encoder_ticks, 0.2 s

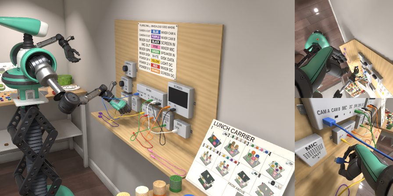R joints 21 50 -38 110 4 -81 124, 517 -313 102, 50 15 -85, 32 -95 2, 8, tips 18 30 107, 20 61 109, 6 45 62, -10 43 55, -22 42 50. L joints -22 83 43 120 117 -75 134, 406 253 408, 35 -91 -21, -10 -25 96, 20, tips 15 -29 124, 21 -64 125, 4 -65 125, -12 -65 122, -28 -67 109. Torso joints 391. Base. Camera -345 -1966 737, 51 82 -28, 85 -52 1
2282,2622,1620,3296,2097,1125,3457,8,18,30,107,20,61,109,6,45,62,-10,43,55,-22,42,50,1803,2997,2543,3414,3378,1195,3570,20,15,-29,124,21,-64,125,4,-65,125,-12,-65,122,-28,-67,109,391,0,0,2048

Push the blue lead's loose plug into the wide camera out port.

2290,2633,1647,3349,2119,1056,3451,0,20,52,94,23,39,94,7,45,62,-10,43,55,-22,42,50,1803,2997,2543,3414,3378,1195,3570,20,15,-29,124,21,-64,125,4,-65,125,-12,-65,122,-28,-67,109,391,0,0,2048
